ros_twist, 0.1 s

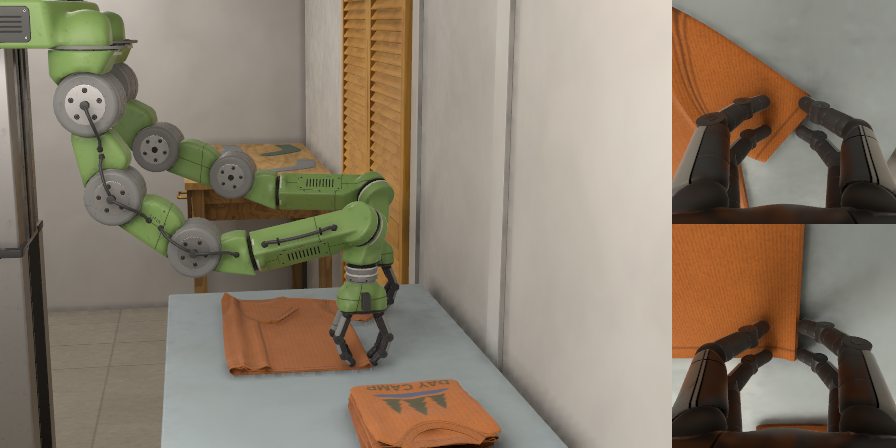R 563 -238 797, 0 0 -100, 100 1 0, 28, tips 18 -22 147, 18 22 146, -18 22 147, -18 -22 146. L 647 94 799, 0 0 -100, 100 0 0, 29, tips 18 22 147, 18 -22 147, -18 -22 147, -18 22 146. Base. Camera 249 -1952 1425, 15 97 -21, 99 -15 0

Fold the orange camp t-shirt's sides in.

right_twist: {linear: {x: -0.003, y: 0.001, z: -0.008}, angular: {x: 0.00, y: 0.00, z: 0.00}}
right_gripper: {position: 0.028}
right_thumb: {thumb_x: 0.000, thumb_y: 0.000, thumb_z: 0.000}
right_index: {index_x: 0.000, index_y: 0.000, index_z: 0.000}
right_middle: {middle_x: 0.000, middle_y: 0.000, middle_z: 0.000}
right_ring: {ring_x: 0.000, ring_y: 0.000, ring_z: 0.000}
left_twist: {linear: {x: 0.002, y: 0.012, z: -0.011}, angular: {x: 0.00, y: 0.00, z: 0.00}}
left_gripper: {position: 0.029}
left_thumb: {thumb_x: 0.000, thumb_y: 0.000, thumb_z: 0.000}
left_index: {index_x: 0.000, index_y: 0.000, index_z: 0.000}
left_middle: {middle_x: 0.000, middle_y: 0.000, middle_z: 0.000}
left_ring: {ring_x: 0.000, ring_y: 0.000, ring_z: 0.000}
cmd_vel: {linear: {x: 0.000, y: 0.000}, angular: {z: 0.00}}
